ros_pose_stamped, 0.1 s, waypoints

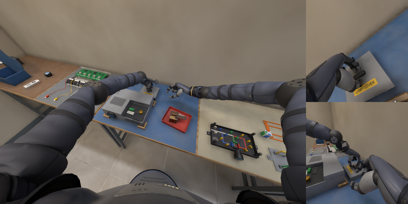R 618 -71 135, -7 71 -70, 83 43 36, 16, tips 15 25 125, 15 69 126, 7 43 74, -10 40 66, -21 39 60. L 748 81 43, 0 0 -100, -97 26 0, 26, tips 15 -27 125, 24 -68 126, 6 -67 126, -10 -41 66, -21 -39 60. Base. Head 4 50. Camera 127 5 632, 64 5 -77, 7 -100 0
right_pose: {position: {x: 0.6182, y: -0.0709, z: 0.1350}, orientation: {x: -0.422, y: -0.820, z: -0.326, w: 0.207}}
right_gripper: {position: 0.0159}
right_thumb: {thumb_x: 0.0151, thumb_y: 0.0252, thumb_z: 0.1247}
right_index: {index_x: 0.0154, index_y: 0.0689, index_z: 0.1258}
right_middle: {middle_x: 0.0065, middle_y: 0.0434, middle_z: 0.0740}
right_ring: {ring_x: -0.0098, ring_y: 0.0400, ring_z: 0.0659}
right_little: {little_x: -0.0210, little_y: 0.0387, little_z: 0.0597}
left_pose: {position: {x: 0.7475, y: 0.0807, z: 0.0434}, orientation: {x: 0.610, y: -0.793, z: -0.001, w: 0.001}}
left_gripper: {position: 0.0259}
left_thumb: {thumb_x: 0.0146, thumb_y: -0.0265, thumb_z: 0.1246}
left_index: {index_x: 0.0241, index_y: -0.0675, index_z: 0.1256}
left_middle: {middle_x: 0.0064, middle_y: -0.0673, middle_z: 0.1256}
left_ring: {ring_x: -0.0099, ring_y: -0.0406, ring_z: 0.0663}
left_little: {little_x: -0.0213, little_y: -0.0392, little_z: 0.0597}
base: {forward: 0.0000, left: 0.0000, turn_left: 0.000}
head: {pan: 0.073, tilt: 0.877}

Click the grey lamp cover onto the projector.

right_pose: {position: {x: 0.6184, y: -0.0709, z: 0.1352}, orientation: {x: -0.423, y: -0.819, z: -0.326, w: 0.208}}
right_gripper: {position: 0.0160}
right_thumb: {thumb_x: 0.0146, thumb_y: 0.0245, thumb_z: 0.1248}
right_index: {index_x: 0.0153, index_y: 0.0686, index_z: 0.1258}
right_middle: {middle_x: 0.0065, middle_y: 0.0435, middle_z: 0.0742}
right_ring: {ring_x: -0.0098, ring_y: 0.0399, ring_z: 0.0657}
right_little: {little_x: -0.0207, little_y: 0.0387, little_z: 0.0597}
left_pose: {position: {x: 0.7483, y: 0.0809, z: 0.0434}, orientation: {x: 0.610, y: -0.793, z: -0.001, w: 0.001}}
left_gripper: {position: 0.0242}
left_thumb: {thumb_x: 0.0147, thumb_y: -0.0294, thumb_z: 0.1246}
left_index: {index_x: 0.0241, index_y: -0.0651, index_z: 0.1256}
left_middle: {middle_x: 0.0065, middle_y: -0.0648, middle_z: 0.1257}
left_ring: {ring_x: -0.0099, ring_y: -0.0406, ring_z: 0.0664}
left_little: {little_x: -0.0209, little_y: -0.0393, little_z: 0.0591}
base: {forward: -0.0001, left: 0.0000, turn_left: 0.001}
head: {pan: 0.083, tilt: 0.875}
